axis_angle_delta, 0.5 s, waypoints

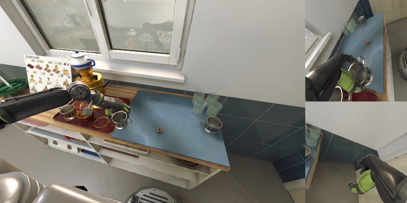R 340 -441 303, -1 -1 -100, 88 -48 0, 38, tips 15 10 124, 15 84 125, 6 43 74, -10 40 66, -22 39 60. L 391 274 109, 0 -1 -100, -61 79 0, 66, tips 15 -6 124, 24 -88 125, 6 -87 125, -10 -42 56, -22 -41 51. Base. Head 14 43. Camera 100 20 544, 71 18 -68, 25 -97 0

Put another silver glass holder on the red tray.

right position: 0.1 0.0 0.0; gripper: 3.8; thumb: 0.0 0.0 0.0; index: 0.0 0.0 0.0; middle: 0.0 0.0 0.0; ring: 0.0 0.0 0.0; little: 0.0 0.0 0.0
left position: 0.6 13.1 -2.3; rotation: 0.59 -0.41 -0.70 1.0; gripper: 5.1; thumb: 0.2 -3.3 -0.5; index: -0.2 1.9 -0.1; middle: 0.0 1.7 -0.3; ring: 0.0 0.1 0.1; little: 0.0 0.0 0.0
base: 0.0 0.0 0.0
head: -0.1 0.0
